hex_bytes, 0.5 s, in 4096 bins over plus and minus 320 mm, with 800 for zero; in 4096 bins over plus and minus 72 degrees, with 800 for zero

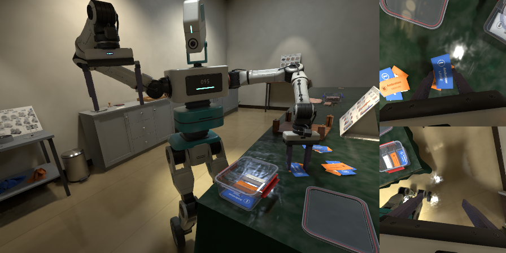R -237 87 577, 0 100 0, -93 0 -37, 128. L 452 451 708, 0 100 0, -99 0 16, 59. Base. Camera 464, -2 30 95, 100 8 0

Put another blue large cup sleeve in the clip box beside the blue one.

80080080080080080000081380D7A080580E7F39D5800800800
